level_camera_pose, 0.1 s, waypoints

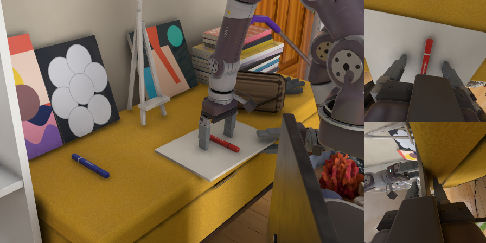R 233 607 1070, -99 -1 -11, -1 100 1, 40. L 105 591 1056, -3 100 3, 71 0 70, 94. Camera 612, 1 46 89, 100 -2 0
R558652517401499489499600501040 L526648514497600503571500570094

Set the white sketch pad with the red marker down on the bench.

R558652517401499490499600500040 L526649514496600503571501570094
